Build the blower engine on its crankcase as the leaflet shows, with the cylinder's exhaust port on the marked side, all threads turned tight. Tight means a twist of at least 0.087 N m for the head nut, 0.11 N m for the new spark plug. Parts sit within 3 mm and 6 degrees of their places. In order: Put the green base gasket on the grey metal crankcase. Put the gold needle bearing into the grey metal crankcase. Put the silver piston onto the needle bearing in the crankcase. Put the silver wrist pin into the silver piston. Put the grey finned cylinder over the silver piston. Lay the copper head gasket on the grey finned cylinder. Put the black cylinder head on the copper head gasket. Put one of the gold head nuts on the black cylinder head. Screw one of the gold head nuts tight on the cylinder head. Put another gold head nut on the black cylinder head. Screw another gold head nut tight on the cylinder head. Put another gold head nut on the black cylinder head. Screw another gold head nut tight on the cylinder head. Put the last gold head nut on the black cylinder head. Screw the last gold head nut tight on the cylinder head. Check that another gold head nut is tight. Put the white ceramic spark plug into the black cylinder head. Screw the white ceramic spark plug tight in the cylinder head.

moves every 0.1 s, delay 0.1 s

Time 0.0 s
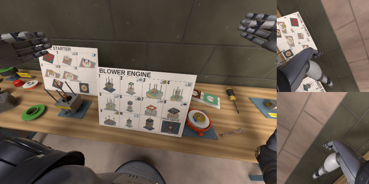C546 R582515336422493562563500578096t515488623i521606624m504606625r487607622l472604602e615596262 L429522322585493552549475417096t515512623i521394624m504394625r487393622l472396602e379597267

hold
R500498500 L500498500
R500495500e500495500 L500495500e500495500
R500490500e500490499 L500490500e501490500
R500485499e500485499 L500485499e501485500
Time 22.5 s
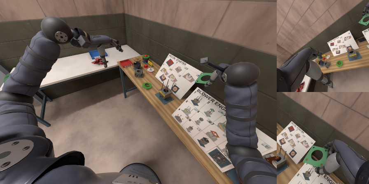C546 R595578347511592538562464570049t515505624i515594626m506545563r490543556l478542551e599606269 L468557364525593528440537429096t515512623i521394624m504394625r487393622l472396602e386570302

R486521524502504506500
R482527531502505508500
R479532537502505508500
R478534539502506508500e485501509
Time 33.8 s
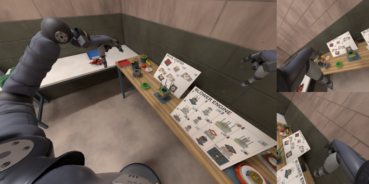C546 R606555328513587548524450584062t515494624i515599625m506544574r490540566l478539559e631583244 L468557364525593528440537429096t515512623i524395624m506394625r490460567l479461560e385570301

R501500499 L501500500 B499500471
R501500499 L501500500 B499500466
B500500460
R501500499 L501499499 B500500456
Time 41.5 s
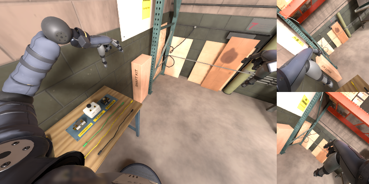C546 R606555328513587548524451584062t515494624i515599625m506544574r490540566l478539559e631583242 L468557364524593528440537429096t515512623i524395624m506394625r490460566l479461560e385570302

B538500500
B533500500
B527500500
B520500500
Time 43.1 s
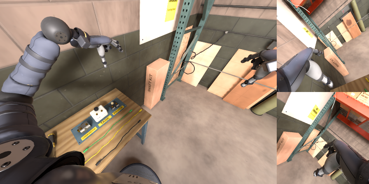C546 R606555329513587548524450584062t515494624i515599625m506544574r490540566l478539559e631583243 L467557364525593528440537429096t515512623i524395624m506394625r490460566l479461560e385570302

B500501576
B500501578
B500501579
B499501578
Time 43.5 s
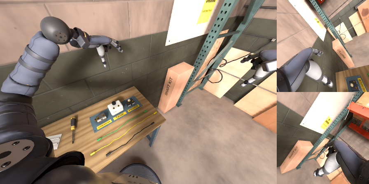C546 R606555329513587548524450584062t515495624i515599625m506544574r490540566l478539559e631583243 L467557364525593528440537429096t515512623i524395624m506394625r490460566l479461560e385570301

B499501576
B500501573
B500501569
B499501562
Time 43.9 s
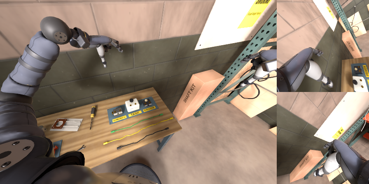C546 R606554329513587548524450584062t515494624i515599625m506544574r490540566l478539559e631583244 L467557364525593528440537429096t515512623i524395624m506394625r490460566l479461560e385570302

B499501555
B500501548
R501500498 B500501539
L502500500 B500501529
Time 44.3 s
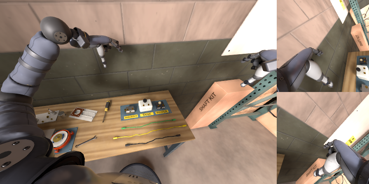C546 R606554329513587548524450584062t515494624i515599625m506544574r490540566l478539559e631583244 L467557364525593528440537429096t515512623i524395624m506394625r490460566l479461560e385570302

B499501519
B499501509
R502500498 L502499499
hold
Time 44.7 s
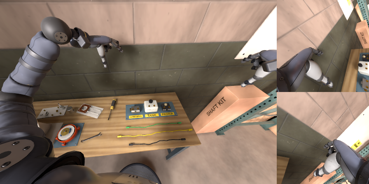C546 R606555328513587548524450584062t515494624i515599625m506544574r490540566l478539559e631583243 L468557364525593528440537429096t515512623i524395624m506394625r490460566l479461560e386570302

hold
hold
hold
hold
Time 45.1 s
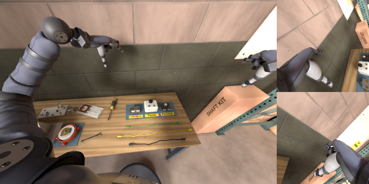C546 R606555328513587548524450584062t515494624i515599625m506544574r490540566l478539559e631583243 L468557364524593528440537429096t515512623i524395624m506394625r490460566l479461560e386570302

L500500500
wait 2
B500500500
hold
L500502501500499500500
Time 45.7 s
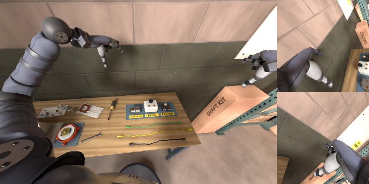C546 R606555328513587548524450584062t515494624i515599625m506544574r490540566l478539559e631583243 L468557364525593528440537429096t515512623i524395624m506394625r490460566l479461560e386570302

L500506503500497499500e503507501
L500510505499496499500e505512502
L499513507499494499500e506515502
L497516509499492498500e506518500
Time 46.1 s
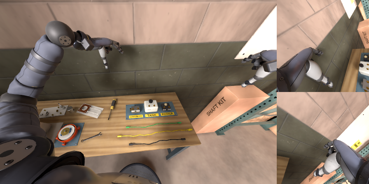C546 R606554328513587548524450584062t515494624i515599625m506544574r490540566l478539559e631583243 L468560366524593529444537426096t515512623i524395624m506394625r490460566l479461560e387573303

L495520510498490497500e508523499
L492523511498488497500e509526497
L489527511497486496500e510530494
L485530511497483495500e511533491
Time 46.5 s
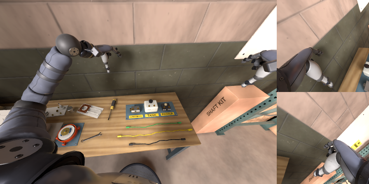C546 R606555328513587548524450584062t515494624i515599625m506544574r490540566l478539559e631583243 L465569370524592530458538417096t515512623i524395624m506394625r490460566l479461560e390583302

L480533510497481495500e511535487
L474536508496479495500e510536482
L468539505496476495500e510536477
L462541501496474495500e509536471
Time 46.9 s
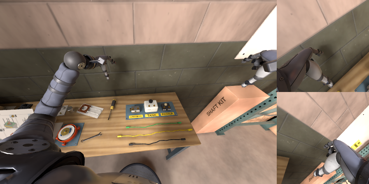C546 R606555328513587548524450584062t515494624i515599625m506544574r490540566l478539559e631583243 L455585374523592532489535407096t515512623i524395624m506394625r490460566l479461560e394598296

L455543495495472495500e508534467
L450544489495471496500e508531463
L446543484495470498500e507528460
L444541478496470500500e507523459
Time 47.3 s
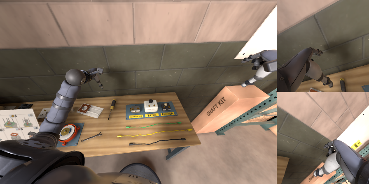C546 R606554328513587548524450584062t515494624i515599625m506544574r490540566l478539559e631583243 L434604371516593533531527409096t515512623i524395624m506394625r490460566l479461560e398613281

L444538472496471501500e506519458
L445534467496473502500e505514459
L448529465496475503500
L453524464497477504500
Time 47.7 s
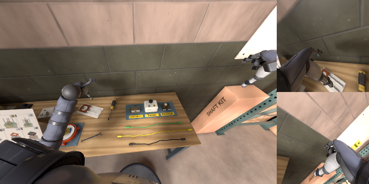C546 R606555328513587548524450584062t515494624i515599625m506544574r490540566l478539559e631583243 L409620358501595532566523429096t515512623i524395624m506394625r490460566l479461560e401622262

L459518466497480505500
L466513470497483505500
L474509475498487504500
L483506482499491503500e500499486
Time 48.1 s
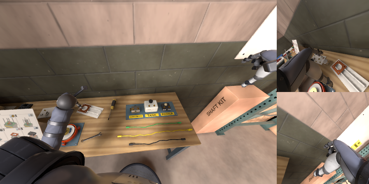C546 R606554328513587548524450584062t515494624i515599625m506544574r490540566l478539559e631583243 L391627343487596526582525449096t515512623i524395624m506394625r490460566l479461560e403624248

L491503490499495502500
L496501497
hold
L500500501500500500500
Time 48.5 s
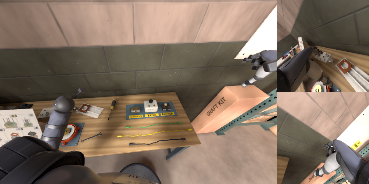C546 R606555328513587548524450583062t515494624i515599625m506544574r490540566l478539559e631583243 L387629339483595525585527455096t515512623i524395624m506394625r490460566l479461560e403624244

hold
L499500500t500496501i500507501m500504500
L491503503500497499500t500488501i500515501m500512500
L482506507500493498500t500489501i500514501m500512500
L476508511501491498500t500487500i500511500m500512500
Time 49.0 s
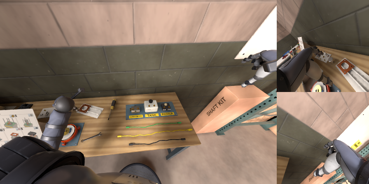C546 R606555328513587548524450583062t515494624i515599625m506544574r490540566l478539559e631583243 L386629340483595524586527456092t515508624i524402626m506398625r490460566l479461560e403624245

L473510512501491498500t500488500i500511500m500512500
L471510511501490497500t500487500i500511500m500512500e498499515
L471509511501490497500t500487500i500511500m500512500e497497516
L471509511501490498500t500488500i500512500m500512500e498498517
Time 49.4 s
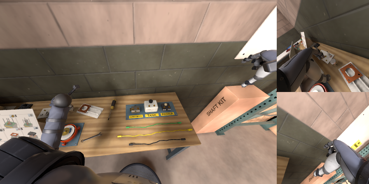C546 R606555328513587548524450584062t515494624i515599625m506544574r490540566l478539559e631583243 L374633345483596523592523469061t515492624i524418626m506414625r490460566l479461560e403625251

L472510511500490498500t500490500i500512500m500512500e499498518
L472510511500490498500t500491500i500511500m500512500e498497519
L471509512501490498500t500491500m500505500
L471510511501490498500t500495500m500505500
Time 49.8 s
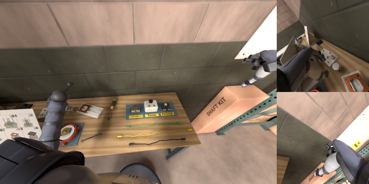C546 R606555328513587548524450583062t515494624i515599625m506544574r490540566l478539559e631583243 L362638350484596521597520484033t515479624i524432626m506429625r490460566l479461560e403624259

L472510511501490497500t500497500m500504500
L472509511501490497500i500502499m500502499
L472509511500490498500t501491497i499505498m500504498r500500498l500500498
L472510511500490498500t500497500i500501500m500501500r500500499l500500499
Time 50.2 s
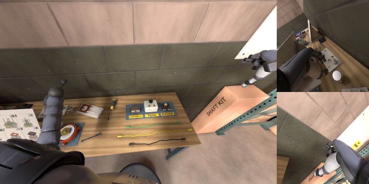C546 R606554328513587548524450584062t515494624i515599625m506544574r490540566l478539559e631583243 L349642355485597520599515499023t515474624i524435626m506435625r490460566l479461560e402621269

L472510511501491498500t500493498i499503499m500504499r500500498l500500499
L474510509501492498500t500490498i499504499m500506499r500500497l501499497
L478511506501493499500t499502501i500498501m500499501r500500501l500500501
L485510504501495499500
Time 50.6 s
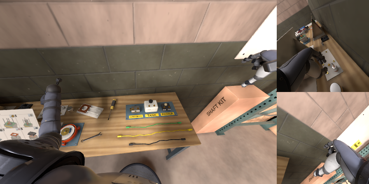C546 R606554328513587548524450584062t515494624i515599625m506544574r490540566l478539559e631583243 L337647359486597518598511513011t515466623i523440624m506438624r490460564l479461558e401616280

L491508502i501495501r500500502l500500502
L494507500500499500500r500500501
L495508499
L495508499500499500500
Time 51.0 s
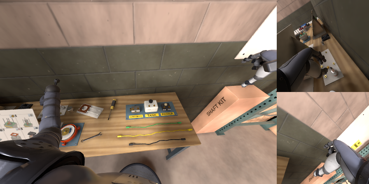C546 R606555328513587548524450584062t515494624i515599625m506544574r490540566l478539559e631583243 L331651360487597518598510518019t514470624i524436625m506436626r490460566l478461559e400613284

L495509499
L495510498
L495510498
L496509498
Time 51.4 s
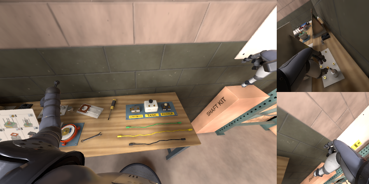C546 R606554328513587548524450584062t515494624i515599625m506544574r490540566l478539559e631583243 L329655360487597518598510519020t514471624i524435625m506435626r490460566l479461559e400613284

L496509498
L496510498
L496510498
L496510498
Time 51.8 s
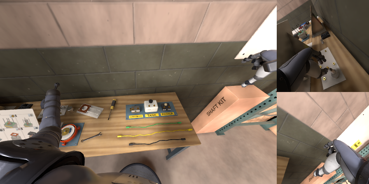C546 R606554328513587548524450584062t515494624i515599625m506544574r490540566l478539559e631583243 L327660359486597518598510519020t514471624i524435625m506435626r490460566l479461559e400613285

L496509498
hold
L499501499
L500500500
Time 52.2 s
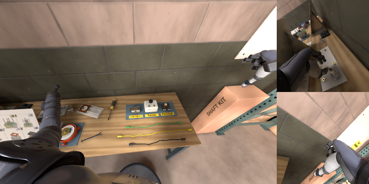C546 R606554328513587548524450584062t515494624i515599625m506544574r490540566l478539559e631583243 L326663358487597518598510519020t514471624i524435625m506435626r490460566l479461559e400612285

hold
hold
hold
L497506500501501499500
L494512501501502498500
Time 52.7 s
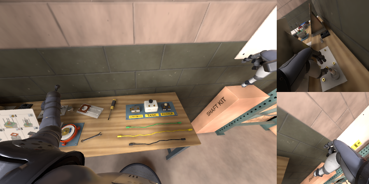C546 R606554328513587548524450584062t515494624i515599625m506544574r490540566l478539559e631583243 L326663358487597518598510518020t514471624i524435625m506435626r490460566l479461559e400612285

L494513501501502498500
L497511501
L499509501
L499507500
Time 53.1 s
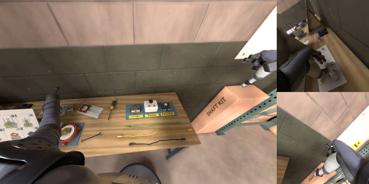C546 R606554328513587548524450584062t515494624i515599625m506544574r490540566l478539559e631583243 L324669359489597520598508516020t514471624i524435625m506435626r490460566l479461559e399611287

L499506500
L500506500
L500506500
L500506500
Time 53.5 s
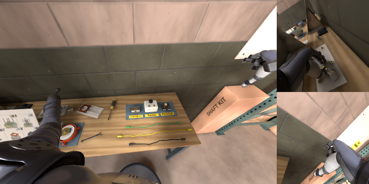C546 R606554328513587548524450584062t515494624i515599625m506544574r490540566l478539559e631583243 L323672359489597520598508516020t514471624i524435625m506435626r490460566l479461559e399610288

L500504500
Lt501501500
hold
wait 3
Lt501502500
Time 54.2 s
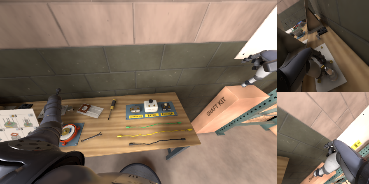C546 R606555328513587548524450584062t515494624i515599625m506544574r490540566l478539559e631583243 L323673359489597520598508516020t515471624i524435625m506435626r490460566l479461559e400610289

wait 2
L500501499500499500500
L501500499500498500500
L501500500500498500500
hold
Lt500501501
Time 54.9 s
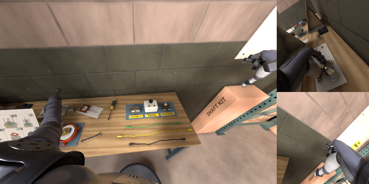C546 R606554328513587548524450584062t515494624i515599625m506544574r490540566l478539559e631583243 L324673358489597519598508518021t516471624i524435625m506435626r490460566l479461559e400610289

hold
hold
Lt500497500i500504500m500505500
Lt499494500
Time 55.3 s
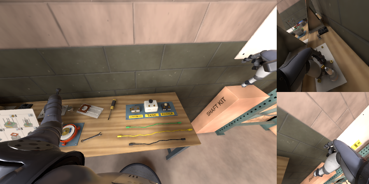C546 R606554328513587548524450583062t515494624i515599625m506544574r490540566l478539559e631583243 L324673359489597519598508519021t516471625i524435625m506435626r490460566l479461559e400610289

Li500504500m500506500
Lt499494500i500505500m500506500
Lt500494500m500506500
Lt500499499i500505500m500501499
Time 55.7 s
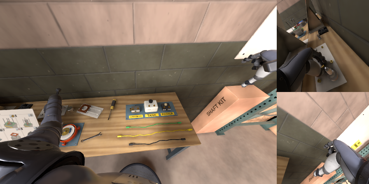C546 R606555328513587548524450584062t515494624i515599625m506544574r490540566l478539559e631583243 L324673359489597519598508519010t515466625i524441625m506441626r490460566l479461559e400610289

Li500505500m500500499
L500502500t500500499i500505500
Li500505500
Lt500495499i499501499m500502499
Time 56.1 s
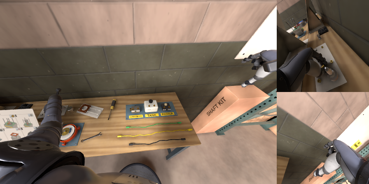C546 R606555328513587548524450584062t515494624i515599625m506544574r490540566l478539559e631583243 L324673358489597519598508519007t515467624i524447626m506441625r490460566l479461559e400610289

Lt500490497i499501498m500504498r500500497l500500498
Li499501498m500505498l501500497
Lr500500497
Lt500493498r500500497l501499498
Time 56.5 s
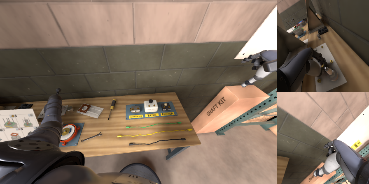C546 R606555328513587548524450584062t515494624i515599625m506544574r490540566l478539559e631583243 L324673358489597519598508519003t516464624i523449624m506441625r490460563l479461557e400610289

Lr500500497l501500498
Ll500500498
Lt499494498r500500497l500500498
L500499500
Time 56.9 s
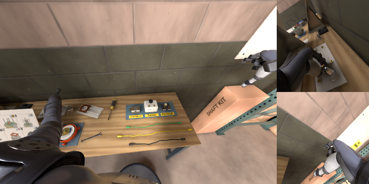C546 R606554328513587548524450584062t515494624i515599625m506544574r490540566l478539559e631583243 L324673358489597519598508519003t516464624i523449623m506441625r490460561l479460555e400610289

L500494500r500499497l500499498
L500488500
L501484500
L503482500m500507498r499499499l500499498
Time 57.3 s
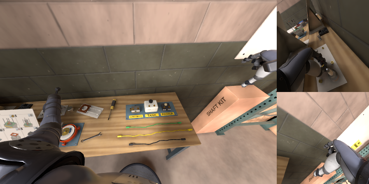C546 R606554328513587548524450584062t515494624i515599625m506544574r490540566l478539559e631583243 L324669358489597519598508519002t516463623i523449623m506441626r490460558l479459552e400610288

L508480501e497503491
L512478502
L514472504m499506497r500498499
L517467505
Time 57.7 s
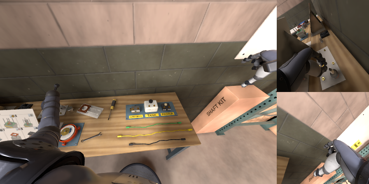C546 R606555328513587548524450584062t515494624i515599625m506544574r490540566l478539559e631583243 L328660359489597519598508519002t516463624i523449623m507442626r490459557l478458551e399612284

L521465503
L527465501
L536465497
L544467494
